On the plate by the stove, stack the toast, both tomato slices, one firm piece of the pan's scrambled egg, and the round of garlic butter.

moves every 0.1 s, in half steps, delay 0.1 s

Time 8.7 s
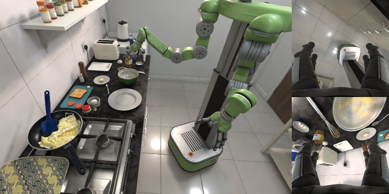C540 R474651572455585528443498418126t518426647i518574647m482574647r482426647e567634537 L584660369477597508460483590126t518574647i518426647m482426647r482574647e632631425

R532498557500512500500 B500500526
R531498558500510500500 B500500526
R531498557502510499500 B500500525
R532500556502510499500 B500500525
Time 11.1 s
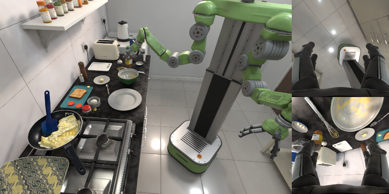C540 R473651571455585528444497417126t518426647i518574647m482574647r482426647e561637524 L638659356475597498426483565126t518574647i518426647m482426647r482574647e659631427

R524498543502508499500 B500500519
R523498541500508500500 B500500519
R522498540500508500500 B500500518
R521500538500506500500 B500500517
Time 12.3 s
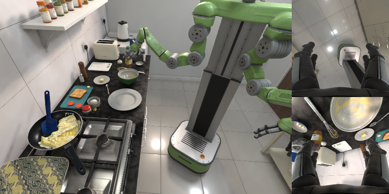C540 R473651570455585527444497417126t518426647i518574647m482574647r482426647e558636519 L658659358476597494417483553126t518574647i518426647m482426647r482574647e668631431

R514498526 B500500512
R514500524500504500500 B500500510
R513498522500504500500 B500500510
R513498522500504500500 B500500510
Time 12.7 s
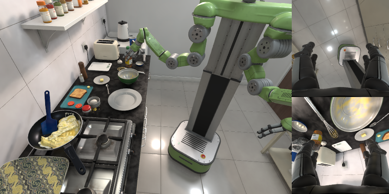C540 R473651570455585528445498417126t518426647i518574647m482574647r482426647e558636518 L663659358476597493415483550126t518574647i518426647m482426647r482574647e670631432

R513498521500504500500 B500500509
R510500519500504500500 B500500508
R510500517500504500500 B500500507
R510498515 B500500507
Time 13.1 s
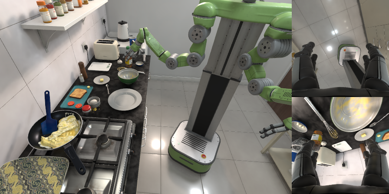C540 R473651570455585528444498417126t518426647i518574647m482574647r482426647e557636517 L666659359477597493414483548126t518574647i518426647m482426647r482574647e672631433

R509498513500502500500 B500500506
R507498511 B500500506
R507498511500502500500 B500500505
R505498510 B500500504
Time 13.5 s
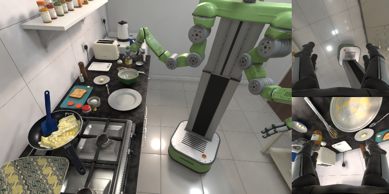C540 R473651570455585527445498417126t518426647i518574647m482574647r482426647e557636517 L669659360477597492413483547126t518574647i518426647m482426647r482574647e673631433

R505500508500502502500 B500500503
R504500506
B500500501
R502498502
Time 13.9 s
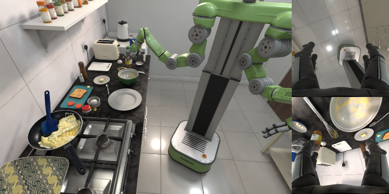C540 R472652570455585528444497417126t518426647i518574647m482574647r482426647e557636516 L670659360477597492413483546126t518574647i518426647m482426647r482574647e673631434

R502498502
hold
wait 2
B502495504
B507484512
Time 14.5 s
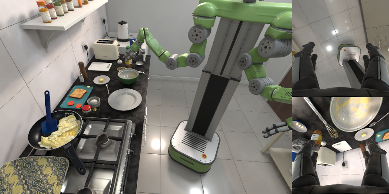C540 R473651570455585528444497417126t518426647i518574647m482574647r482426647e557636516 L670659360477597492413483546126t518574647i518426647m482426647r482574647e673631434

B512471522
B517460531
B520452536
B522448539
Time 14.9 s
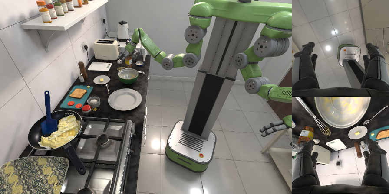C540 R458650562452584525450497414126t518426647i518574647m482574647r482426647e544636513 L667660364477597491410482540126t518574647i518426647m482426647r482574647e665631438

B522448539
B520453536
B517462530
B512473521
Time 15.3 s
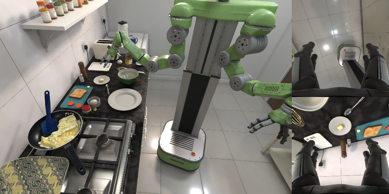C540 R425652544451585519459498409126t518426647i518574647m482574647r482426647e518636505 L655659370479597488406483530126t518574647i518426647m482426647r482574647e647631444

B506486511
hold
B500500501
B500499501
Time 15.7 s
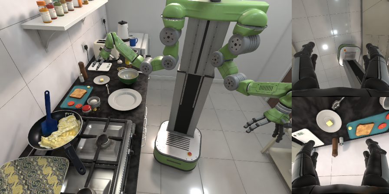C540 R415652535450585518463498407126t518426647i518574647m482574647r482426647e510636501 L653659372479597487405483526126t518574647i518426647m482426647r482574647e641631445

B501497502
B502495503
B502494504
B502494504
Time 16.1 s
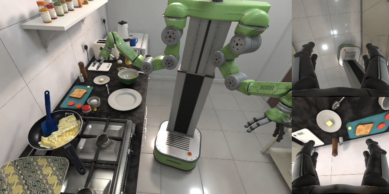C540 R415651535450585517464497407126t518426647i518574647m482574647r482426647e509636500 L653659372479597487405483526126t518574647i518426647m482426647r482574647e640631445

B503494505
B503493505
B503492506
B503492506
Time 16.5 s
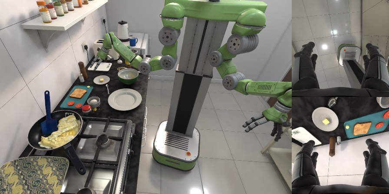C540 R411651532449585516465497406126t518426647i518574647m482574647r482426647e505636499 L651659373479597487405483524126t518574647i518426647m482426647r482574647e638631446

B504491507
B504490507
B504490508
B504490508
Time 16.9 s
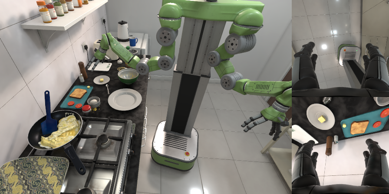C540 R406651528449585515467497406126t518426647i518574647m482574647r482426647e501636497 L650659374479597486404483522126t518574647i518426647m482426647r482574647e635631446

B504490507
B504490507
B504490508
B504490508
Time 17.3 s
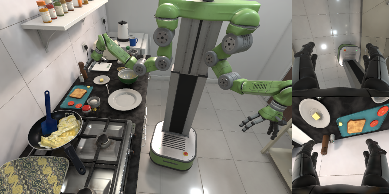C540 R401651523449585514469497405126t518426647i518574647m482574647r482426647e497636495 L648659375480597486404483520126t518574647i518426647m482426647r482574647e631631447

B504490507
B503491507
B503491507
B503492506
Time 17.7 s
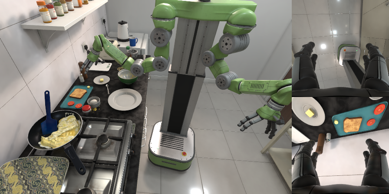C540 R395651519449585513471497404126t518426647i518574647m482574647r482426647e492636492 L646659376480597486403483518126t518574647i518426647m482426647r482574647e627631447

B503492506
B503493506
B503494505
B503495504
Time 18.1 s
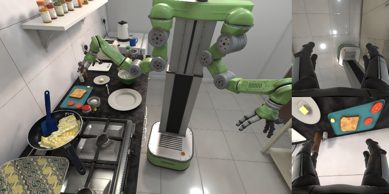C540 R391651515448585512473497404126t518426647i518574647m482574647r482426647e488636490 L644659377480597485403483516126t518574647i518426647m482426647r482574647e625631448

B502495503
B501496503
B501497502
hold
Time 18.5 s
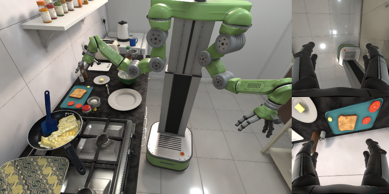C540 R389651513448585512474497403126t518426647i518574647m482574647r482426647e486636489 L643659377481597485403483515126t518574647i518426647m482426647r482574647e623631448

hold
B500499501
hold
B501498501
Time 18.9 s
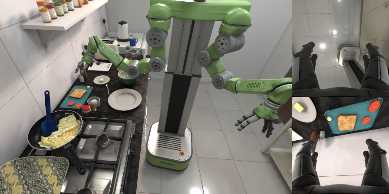C540 R388651512448585511474497403126t518426647i518574647m482574647r482426647e486636489 L643659377481597485403483515126t518574647i518426647m482426647r482574647e622631448

B501498501
B501497502
B501497503
B502496503
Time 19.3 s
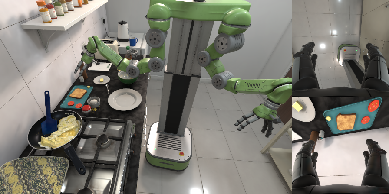C540 R387651511448585511475497403126t518426647i518574647m482574647r482426647e485636488 L643659377481597485403483515126t518574647i518426647m482426647r482574647e622631448

B502496503
B502495504
B502495504
B502495504
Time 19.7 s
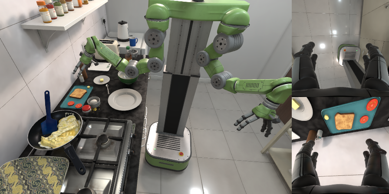C540 R385651509448585511476497403126t518426647i518574647m482574647r482426647e483636487 L642659377481597485402483514126t518574647i518426647m482426647r482574647e620631448

B502495504
B501495504
B502495503
B499506495
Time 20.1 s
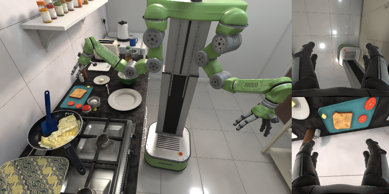C540 R383652507448585510477497403126t518426647i518574647m482574647r482426647e481636486 L641659378481597484402483513126t518574647i518426647m482426647r482574647e619631449

B498512490
hold
hold
hold
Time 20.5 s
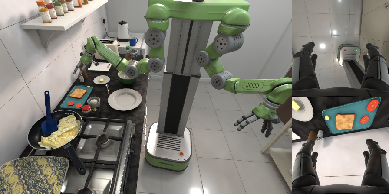C540 R387651510448585511475497403126t518426647i518574647m482574647r482426647e484636487 L642659377481597485403483514126t518574647i518426647m482426647r482574647e621631448

hold
hold
hold
hold
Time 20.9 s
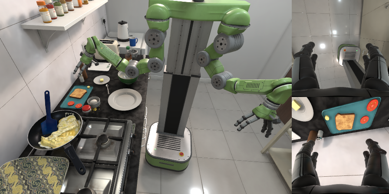C540 R386652510448585511475497403126t518426647i518574647m482574647r482426647e484636487 L642659377481597485402483514126t518574647i518426647m482426647r482574647e621631448

hold
hold
hold
hold
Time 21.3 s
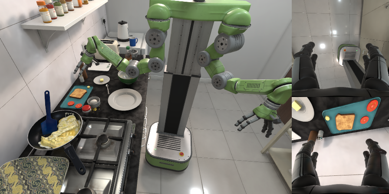C540 R387651510448585511475497403126t518426647i518574647m482574647r482426647e484636487 L643660377481597485403483514126t518574647i518426647m482426647r482574647e621631448

hold
hold
hold
hold
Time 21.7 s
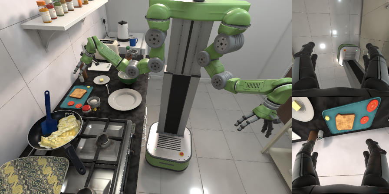C540 R387651510448585511475497403126t518426647i518574647m482574647r482426647e484636487 L642659377481597485403483514126t518574647i518426647m482426647r482574647e621631448

hold
B499502498
B498505496
B498506496
hold
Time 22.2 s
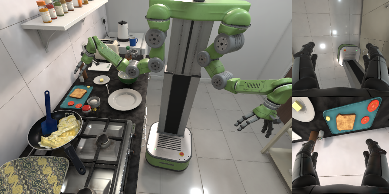C540 R387652511448585511474497403126t518426647i518574647m482574647r482426647e485636488 L642659376481597485403483515126t518574647i518426647m482426647r482574647e622631448

R504500501 L504504501 B501498501
R498514500e500514500 L498514500e500514500
R494532499e500528500 L494526499e500528500
R496544499e502540500 L496540501e500540500
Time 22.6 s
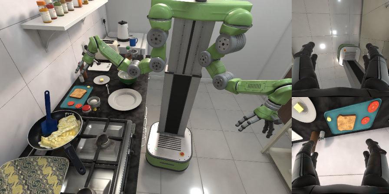C540 R389652511448584511474497403126t518426647i518574647m482574647r482426647e485637488 L644661376480597485403483515126t518574647i518426647m482426647r482574647e622632447

R504548501e502546499 L504552501e500550500
R508546502e502548500 L506552501e500550500
R506544501e500546500 L506548501e500548500
R501544502e500544500 L501546502e500546500
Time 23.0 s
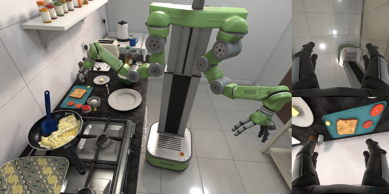C540 R388663511448585511474497403126t518426647i518574647m482574647r482426647e486647488 L643671376481597485403483515126t518574647i518426647m482426647r482574647e622642447

R500544502e500544500 L500544500e500544500
R500542500e500544500 L500542500e500542500
R500542500e500544500 L502542500e500542500
R502540500e500544500 L502542500e500544500
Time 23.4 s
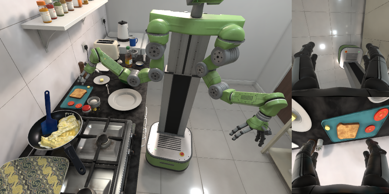C540 R388672511448585511474497403126t518426647i518574647m482574647r482426647e486656488 L643680376481597485403483515126t518574647i518426647m482426647r482574647e622651447

R502540500e500544500 L502542500e500544500
R502536500e498542501 L502538500e500538500
R502524500e496532501 L501526502e500526500
R501510502e498516501 Le500512500
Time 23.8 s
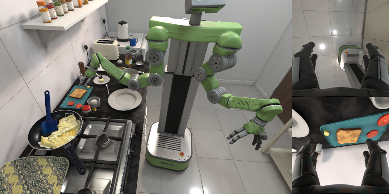C540 R388681511448585511474497403126t518426647i518574647m482574647r482426647e486666488 L643689376481597485403483515126t518574647i518426647m482426647r482574647e622660447

hold
R502500500
hold
hold
hold
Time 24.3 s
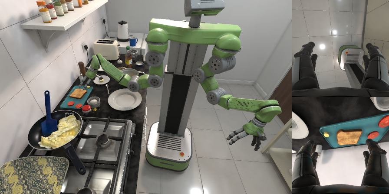C540 R388683511448585511474497403126t518426647i518574647m482574647r482426647e485668488 L643691377481597485403483515126t518574647i518426647m482426647r482574647e622662447

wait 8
R488506499498500491500
R470516495497498481500t500501500
R449530491494498467500t500503501i500496501m500496501r500504501 L500500500
R435538489490498458500t500502500i500498500m500498500r500502500
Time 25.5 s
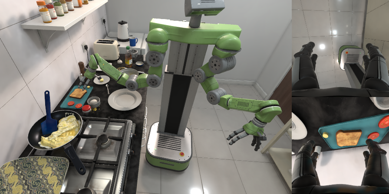C540 R385684511454588510475498403126t518426647i518574647m482574647r482426647e480665489 L643691377480597485403483515126t518574647i518426647m482426647r482574647e622662447

R437534490492498459500t500502501i500496501m500496501r500504501
R445528490492498465500t500502501
R451526490493498469500t500501500i500499500m500499500r500501500
R461528492494498474500t500498499i500502499m500502499r500498499
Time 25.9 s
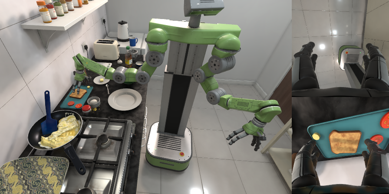C540 R372693508482598504476499403125t518429648i518570647m482570647r482430647e458649491 L643691376481597485403483515126t518574647i518426647m482426647r482574647e622662447

R468536494495498480500t500499499i500499500m500499500r500501500
R478540496497500487500t500501501i500497501m500497501r500503501
R490532498t500501500i500499500m500499500r500501500
R498524500500500500500t500503501i500498501m500498501r500502501
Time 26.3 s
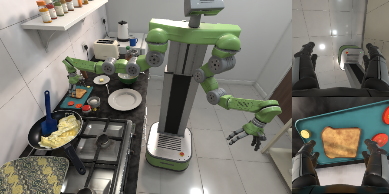C540 R366701507499600500477500403125t518429647i518570647m482570647r482430647e442633493 L643691376481597485403483515126t518574647i518426647m482426647r482574647e622662447

R502520500t500502499i500499499m500499499r500501499
R501516502t500501500i500499500m500499500r500501500
R501518502500500502500i500498500m500498500r500502500
R502514500t500501499i500500499m500500499r500500499
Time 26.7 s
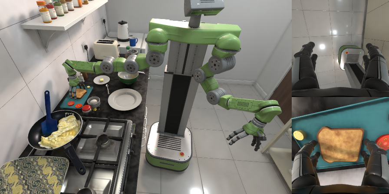C540 R365706506500600500477500403120t518432647i518567647m482567647r482433647e441632493 L643691376481597485403483515126t518574647i518426647m482426647r482574647e622662447

R502506500t500502500i500498500m500498500r500502500
R502506500
Rt500503501i500496501m500497501r500504501
hold
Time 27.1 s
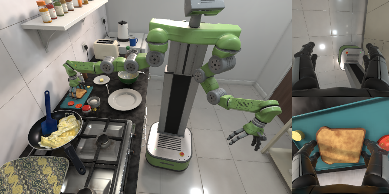C540 R365707507499600500477500403120t518432647i518568647m482567647r482432647e441632493 L643691376481597485403483515126t518574647i518426647m482426647r482574647e622662447

Rt500507501i500490502m500491502r500509502
R502504500t500514502i500480503m500480503r500520503
R504502501t500522503i500468503m500468503r500532503
Rt500521501i500468501m500469501r500532501
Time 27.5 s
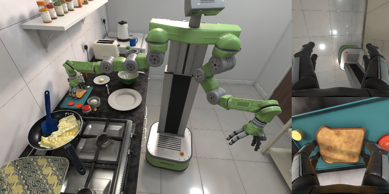C540 R365706507499600500477500403110t519437648i518562648m482562648r482438648e441632493 L643691376481597485403483515126t518574647i518426647m482426647r482574647e622662447

Rt500517500i500474499m500474499r500526499
Rt500513498i500479497m500481497r500521497
Rt500516496i500479494m500480494r500521494
Rt500515496i500483494m500485494r500517494
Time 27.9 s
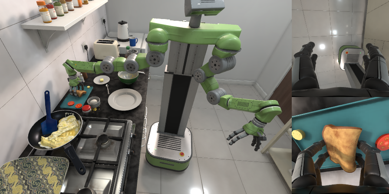C540 R365706507499600500477500403059t519459649i518534648m482532649r482466648e441632493 L643691376481597485403483515126t518574647i518426647m482426647r482574647e622662447

Rt500512497i500490496m500491496r500509496
Rt500501499i500506500m500506500r500494500
Rt500489500i500520502m500520502r500480502
Rt500486501i500522502m500522502r500478502
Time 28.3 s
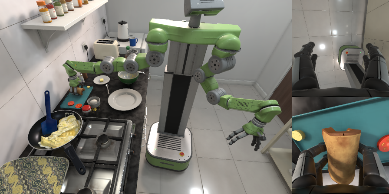C540 R365707507499600500477500403032t518472645i518519643m482519644r482481643e441632493 L643691376481597485403483515126t518574647i518426647m482426647r482574647e622662447

hold
Rt500495500m500509500
Ri500505500m500505500r500496500
R502500499
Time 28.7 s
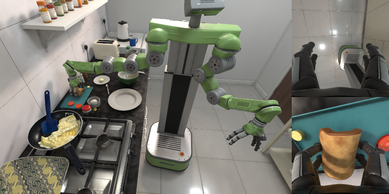C540 R365707507499600500477500403065t518458646i518539645m482539645r482460645e441632493 L643691376481597485403483515126t518574647i518426647m482426647r482574647e622662447

R502498499r500497500
Rt500501498i500501498m500501498r500499498
R504496501t500502500i500497500m500498500r500502500
R504492501t500506500i500491499m500492499r500508499
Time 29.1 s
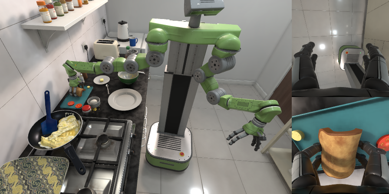C540 R365707506499600500477500403069t518458645i518542645m482542645r482458645e441632493 L643691376481597485403483515126t518574647i518426647m482426647r482574647e622662447

R502478500t500508499i500489498m500489498r500510498
R502462500
R502454500
R504460501t500500499i500499499m500499499r500501499
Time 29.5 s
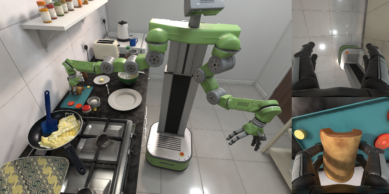C540 R365703506499600500477500403052t518465644i518532643m482533643r482467643e442632493 L643691376481597485403483515126t518574647i518426647m482426647r482574647e622662447

R504472501t500499499i500502500m500502500r500498500
Rt500497499i500504500m500504500r500497500
Rt500497500i500505500m500505500r500496500
R502498500t500497500i500504500m500504500r500496500
